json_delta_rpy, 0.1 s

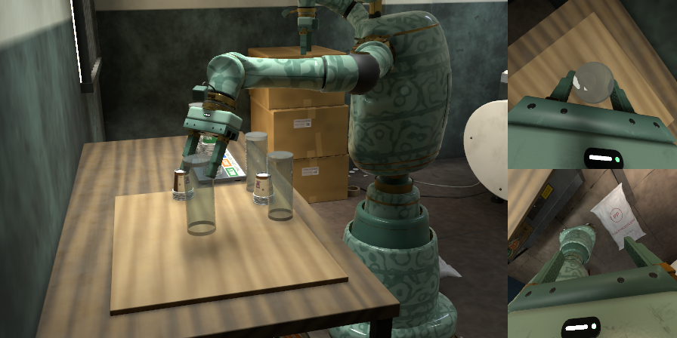R 350 -263 327, 0 0 -100, 0 -100 0, 110. L 391 792 193, 19 47 -86, 92 -39 -1, 61. Base. Camera 22 1720 519, 25 -92 -31, -97 -26 -2

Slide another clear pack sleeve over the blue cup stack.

{"left": {"position": {"x": 8.2, "y": -20.5, "z": 9.1}, "rotation": {"roll": 0.1, "pitch": -0.1, "yaw": -2.3}, "grip": 0.55}}
